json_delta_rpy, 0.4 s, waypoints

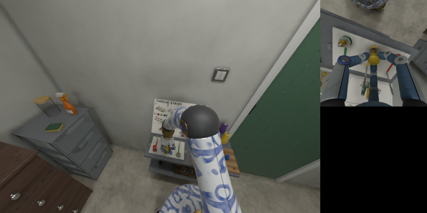R 402 247 69, -1 0 -100, 8 100 0, 22, tips 0 -19 146, 17 10 146, -16 9 145. Base. Camera 21 177 785, 73 23 -65, 30 -95 0

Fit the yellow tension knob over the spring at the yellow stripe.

{"arm": {"position": {"x": -0.3, "y": 0.1, "z": -6.4}, "grip": 0.05, "thumb": {"thumb_x": 0.0, "thumb_y": 12.9, "thumb_z": -6.0}, "index": {"index_x": -17.5, "index_y": -10.5, "index_z": -10.0}, "middle": {"middle_x": 16.5, "middle_y": -8.1, "middle_z": -8.9}}, "base": {"forward": 0.0, "left": 0.1, "turn_left": 0.0}}
